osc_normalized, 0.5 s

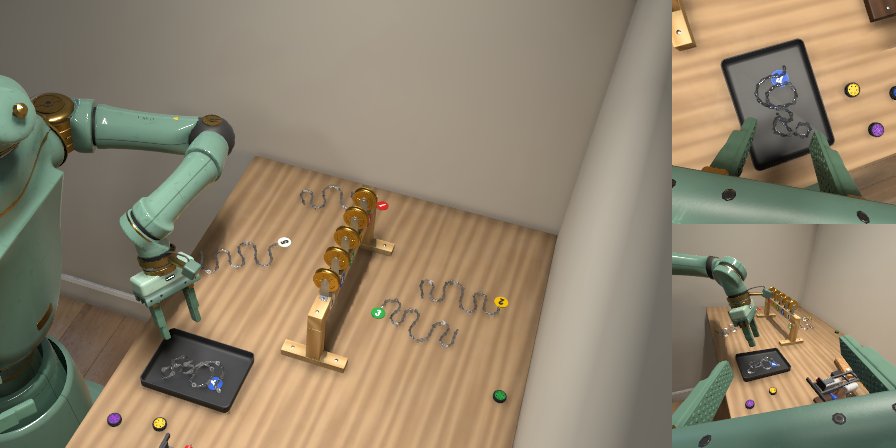R 338 -348 298, 55 82 -13, 79 -48 38, 110. L 459 -22 117, 31 -22 -92, -58 -82 1, 55. Base. Camera 905 -944 1351, -13 71 -69, 97 24 6

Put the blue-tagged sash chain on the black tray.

[0.000, 0.000, 0.000, 0.000, 0.000, 0.000, -1.00, -0.017, 0.009, 0.220, -0.002, -0.003, -0.001, -0.10, 0.000, 0.000, 0.000]
